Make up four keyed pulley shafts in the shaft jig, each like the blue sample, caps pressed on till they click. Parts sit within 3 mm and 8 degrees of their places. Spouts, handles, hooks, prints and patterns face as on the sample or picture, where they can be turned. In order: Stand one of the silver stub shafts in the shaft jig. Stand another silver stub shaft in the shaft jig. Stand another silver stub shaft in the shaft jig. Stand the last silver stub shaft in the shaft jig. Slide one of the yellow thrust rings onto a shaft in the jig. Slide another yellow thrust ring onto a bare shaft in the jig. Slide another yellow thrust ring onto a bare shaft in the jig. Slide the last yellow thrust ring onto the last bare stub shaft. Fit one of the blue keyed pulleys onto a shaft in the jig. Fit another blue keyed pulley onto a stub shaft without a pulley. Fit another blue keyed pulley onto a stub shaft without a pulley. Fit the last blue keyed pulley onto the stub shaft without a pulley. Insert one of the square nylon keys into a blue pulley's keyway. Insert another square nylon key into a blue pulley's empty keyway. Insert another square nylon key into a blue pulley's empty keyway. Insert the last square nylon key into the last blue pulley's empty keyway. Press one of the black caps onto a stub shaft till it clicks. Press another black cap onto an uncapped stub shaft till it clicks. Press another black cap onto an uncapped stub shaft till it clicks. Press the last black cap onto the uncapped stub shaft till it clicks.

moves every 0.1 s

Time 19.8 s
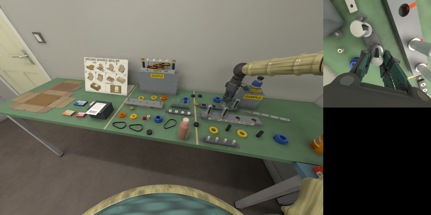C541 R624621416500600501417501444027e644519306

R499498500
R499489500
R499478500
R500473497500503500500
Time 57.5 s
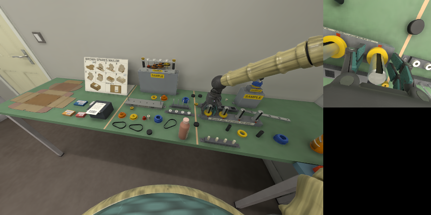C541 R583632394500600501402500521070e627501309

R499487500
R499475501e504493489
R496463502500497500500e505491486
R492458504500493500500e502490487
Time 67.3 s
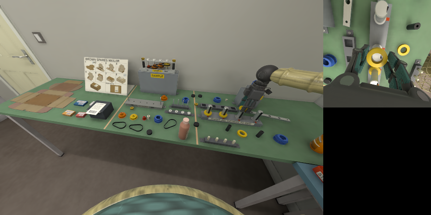C541 R635614384500600501462501407051e672539270

R500505500
R499504500
hold
hold
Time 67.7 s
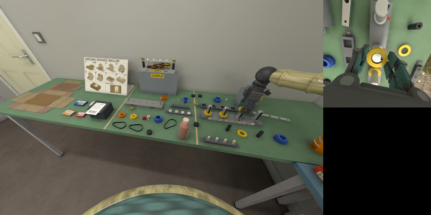C541 R635616384500600501462501407051e672539271

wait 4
R498499500
hold
hold
R499501499
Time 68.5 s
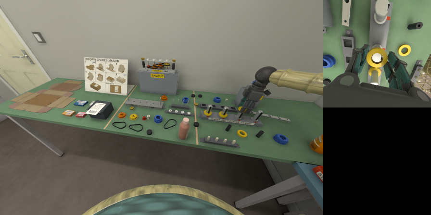C541 R635616384500600501462501407051e672539271

R499509499
R499519500
R499528500e501509505
R499531499e502511504
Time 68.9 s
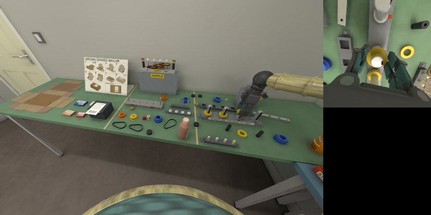C541 R635623384500600501462501407051e672541272

R499525499
R499516500
R499508499
R499503500500500500519
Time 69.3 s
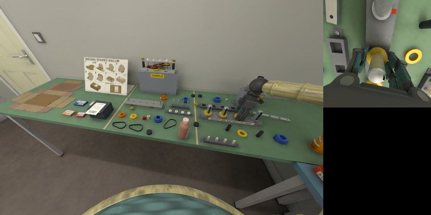C541 R635632384500600501462501407051e672543273

hold
hold
hold
R500498499
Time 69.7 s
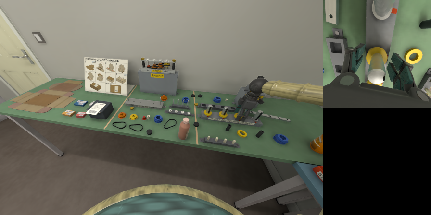C541 R635632384500600501462501407070e672543274

R499489499
R499478499
R499466499e501496493
R498460496
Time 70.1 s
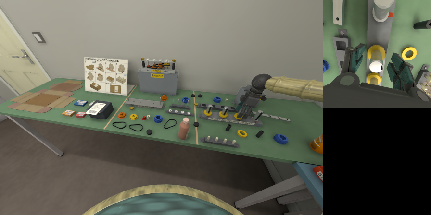C541 R635623384500600501462501407071e672542271

R496462489
R495468482e507506481
R493479473e513528478
R491490467e517548476
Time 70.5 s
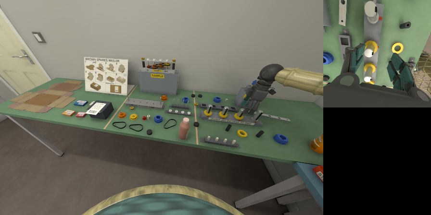C541 R633610376500600501462501407071e676546263

R491508464e517562475
R492524464e513565477
R493536467
R494541473
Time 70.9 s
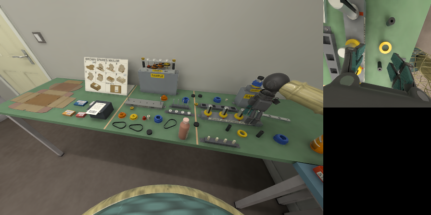C541 R630618361500600501462501408071e681572253

R494540479
R495537484
R497528492
R499517498
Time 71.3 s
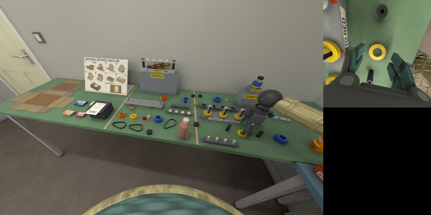C541 R628633355500600501462501407071e682583247

R499508500
hold
hold
hold
